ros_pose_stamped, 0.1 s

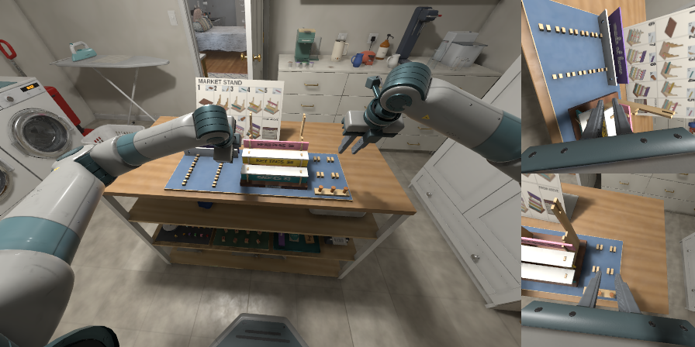R 632 -247 1026, 43 -1 -90, -1 -100 0, 32. L 654 137 982, 63 -1 -77, 77 -1 63, 20. Base. Head 4 45. Camera 137 5 1392, 70 5 -71, 7 -100 0
right_pose: {position: {x: 0.6316, y: -0.2474, z: 1.0260}, orientation: {x: 0.975, y: -0.003, z: 0.223, w: 0.003}}
right_gripper: {position: 0.0317}
left_pose: {position: {x: 0.6541, y: 0.1372, z: 0.9819}, orientation: {x: 0.671, y: 0.661, z: 0.237, w: 0.238}}
left_gripper: {position: 0.0199}
base: {forward: 0.0000, left: 0.0000, turn_left: 0.000}
head: {pan: 0.070, tilt: 0.784}

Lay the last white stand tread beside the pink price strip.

right_pose: {position: {x: 0.6317, y: -0.2474, z: 1.0260}, orientation: {x: 0.975, y: -0.003, z: 0.222, w: 0.003}}
left_pose: {position: {x: 0.6619, y: 0.1804, z: 0.9806}, orientation: {x: 0.691, y: 0.683, z: 0.164, w: 0.169}}
base: {forward: 0.0000, left: -0.0001, turn_left: 0.000}
